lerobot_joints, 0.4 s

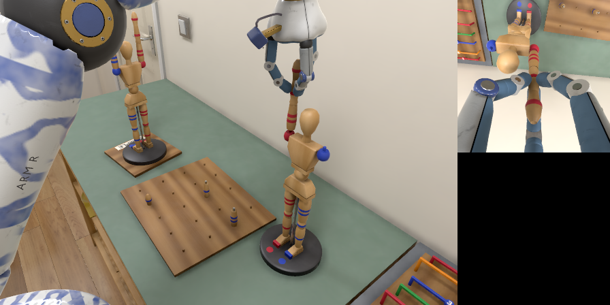R joints -12 32 -6 50 3 90 -60, 614 86 398, 14 1 -99, 38 92 7, 8, tips 0 -12 146, 10 6 146, -10 6 146. Torso joints 590. Base. Camera 204 -283 624, 48 67 -56, 81 -59 -1
{"j1.pos": -12.2, "j2.pos": 32.3, "j3.pos": -6.4, "j4.pos": 49.7, "j5.pos": 3.3, "j6.pos": 90.0, "j7.pos": -59.9, "grip.pos": 6, "thumb_x.pos": 0.0, "thumb_y.pos": -11.9, "thumb_z.pos": 145.8, "index_x.pos": 10.0, "index_y.pos": 6.3, "index_z.pos": 145.9, "middle_x.pos": -10.3, "middle_y.pos": 6.2, "middle_z.pos": 145.8, "t1.pos": 590.0, "forward.pos": 0.0, "left.pos": 0.0, "turn_left.pos": 0.0}

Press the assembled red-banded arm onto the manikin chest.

{"j1.pos": -12.2, "j2.pos": 32.1, "j3.pos": -6.4, "j4.pos": 50.9, "j5.pos": 3.3, "j6.pos": 89.0, "j7.pos": -59.9, "grip.pos": 8, "thumb_x.pos": 0.0, "thumb_y.pos": 7.9, "thumb_z.pos": 133.8, "index_x.pos": -13.2, "index_y.pos": -10.5, "index_z.pos": 127.9, "middle_x.pos": 15.4, "middle_y.pos": -5.1, "middle_z.pos": 127.9, "t1.pos": 590.0, "forward.pos": -0.2, "left.pos": -0.1, "turn_left.pos": 0.0}
